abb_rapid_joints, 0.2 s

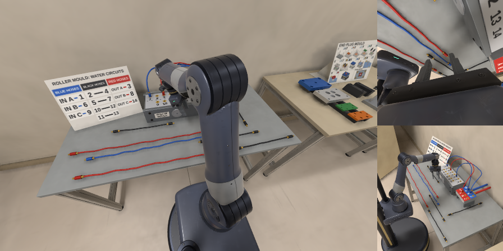R joints -16 32 73 -16 89 -48, 494 59 963, -14 -32 -94, 91 -41 0, 46. Torso joints 404. Base. Head -11 50. Camera 16 139 1425, 62 -13 -77, -20 -98 0
MoveAbsJ [-15.7,31.6,72.8,-15.7,89.0,-48.1], vmax, fine, tool0;
g_MoveTo 46.5;
Set_torso [404.3];
Set_base [0.0,0.0,0.0];
Set_head [-11.4,50.5];

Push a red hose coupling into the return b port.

MoveAbsJ [-17.6,31.7,77.8,-22.1,87.1,-50.4], vmax, fine, tool0;
